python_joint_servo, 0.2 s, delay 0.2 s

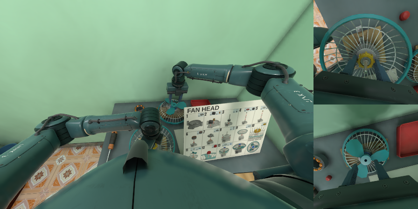R joints 84 32 -100 76 -93 76 -131, 543 -187 906, 0 -1 -100, -7 -100 1, 48. L joints 59 13 -86 113 61 -98 153, 296 -17 885, 0 0 -100, 84 -55 0, 49. Torso joints 444. Base. Head -8 48. Camera 107 -11 1370, 66 -9 -74, -14 -99 0
right.servo_j([1.462, 0.558, -1.738, 1.327, -1.615, 1.332, -2.288])
right.gripper.move(0.048)
left.servo_j([1.029, 0.232, -1.509, 1.971, 1.058, -1.708, 2.675])
left.gripper.move(0.049)
torso.move(0.444)
base.move(0.000, 0.000, 0.000)
head.move(-0.141, 0.836)

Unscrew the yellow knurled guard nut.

left.servo_j([1.030, 0.233, -1.509, 1.972, 1.058, -1.708, 2.672])
left.gripper.move(0.064)
